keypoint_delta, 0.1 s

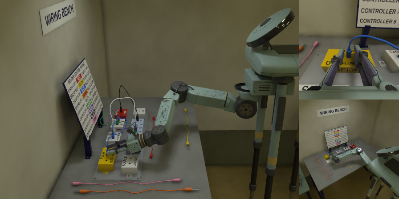R -206 808 1389, -94 33 5, 5 -2 100, 28. Base. Camera 877, -1 37 93, 100 3 0

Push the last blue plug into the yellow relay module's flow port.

R512493499499500496500500505 B500500500
